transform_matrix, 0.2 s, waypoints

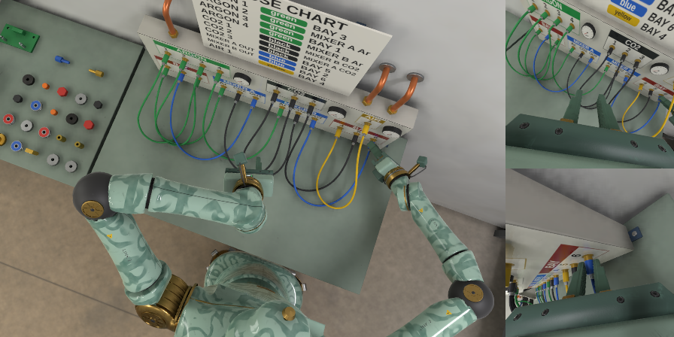R 683 -164 910, 64 54 -54, 0 -71 -71, 15. L 469 166 1128, 61 19 -77, 30 -95 1, 28. Base. Camera 313 105 2072, 15 5 -99, 35 -94 0
right matrix: 0.765 0.004 0.645 0.683 -0.453 -0.708 0.542 -0.164 0.459 -0.706 -0.539 0.910; gripper: 0.015
left matrix: 0.734 0.298 0.610 0.469 0.233 -0.955 0.186 0.166 0.638 0.006 -0.770 1.128; gripper: 0.028
base: 0.000 0.000 0.000

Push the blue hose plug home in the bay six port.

right matrix: 0.784 -0.009 0.620 0.696 -0.444 -0.705 0.552 -0.165 0.433 -0.709 -0.557 0.911; gripper: 0.000
left matrix: 0.736 0.291 0.612 0.468 0.227 -0.957 0.181 0.166 0.638 0.006 -0.770 1.127; gripper: 0.027
base: 0.000 0.000 -0.001
